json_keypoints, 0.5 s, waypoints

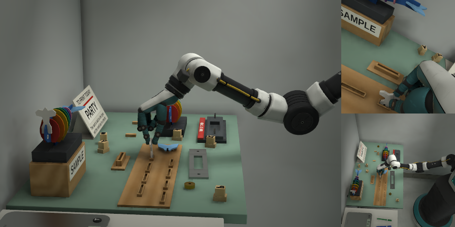R 645 -399 859, 9 22 -97, 92 -38 0, 0, tips 15 39 125, 16 56 126, 6 44 74, -10 40 66, -21 39 59. Base. Camera 1030 1003 1326, -29 -92 -26, -95 30 0
{"arm": {"points": [634.2, -425.2, 975.8, 635.8, -394.7, 859.3, 654.3, -402.3, 859.3], "thumb": [15.4, 39.3, 125.1], "index": [16.2, 55.7, 126.5], "middle": [6.4, 44.1, 74.1], "ring": [-9.6, 40.0, 66.0], "little": [-21.2, 39.0, 59.5]}, "base": [0.0, 0.0, 0.000]}

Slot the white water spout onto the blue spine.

{"arm": {"points": [631.7, -427.2, 990.2, 634.5, -396.7, 873.7, 652.8, -404.8, 873.8], "thumb": [16.2, 48.5, 121.4], "index": [17.8, 48.6, 122.9], "middle": [6.4, 43.9, 70.3], "ring": [-9.6, 40.0, 62.2], "little": [-20.3, 39.6, 55.6]}, "base": [0.0, -0.1, 0.000]}
